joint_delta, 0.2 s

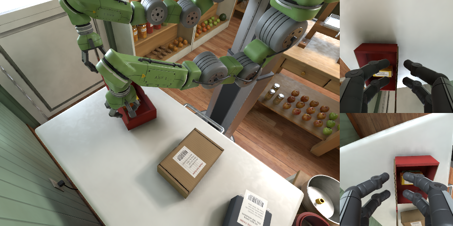R joints -1 51 40 18 73 -144 -125, 670 -127 1082, -5 26 -97, -99 -14 2, 24, tips 19 -20 147, 18 20 147, -18 20 146, -18 -20 147. L joints 1 31 63 21 77 -149 -106, 632 142 1083, 2 -26 -97, 99 14 -2, 24, tips 18 20 147, 18 -20 147, -18 -20 147, -18 20 147. Torso joints 742. Base. Camera 656 572 1623, -27 -52 -81, -92 39 5

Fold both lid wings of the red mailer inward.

R500498504499501498502501t500500500i500501500m500500500r500500500 L500499501499501499500500t500500500i500500500m500500499r500500500 B500500500
